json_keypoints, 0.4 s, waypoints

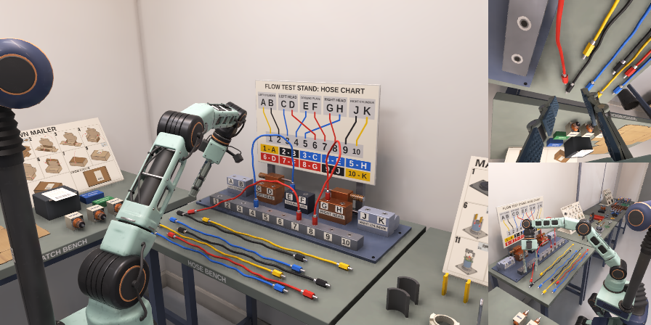R 517 293 98, -33 37 -87, -76 -65 1, 48. Base. Camera -340 -709 572, 71 64 -29, 66 -75 -4
{"arm": {"points": [556.7, 247.7, 201.6, 543.0, 314.6, 97.3, 491.6, 270.8, 97.9]}, "base": [0.0, 0.0, 0.000]}

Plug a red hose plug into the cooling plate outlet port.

{"arm": {"points": [558.0, 249.0, 171.8, 545.0, 325.4, 74.1, 490.0, 286.1, 74.0]}, "base": [0.0, -0.1, 0.000]}
